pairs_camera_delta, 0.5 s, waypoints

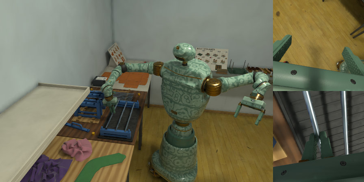R -190 170 1683, 19 89 42, 97 -11 -22, 10. L 618 158 1167, -45 89 -5, -57 -25 79, 110. Base. Camera 1004, 2 -89 -46

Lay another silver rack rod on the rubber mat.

R: position x=-1 y=+4 z=+1 rotation rx=+0.0 ry=-0.1 rz=+0.0 grip=-10
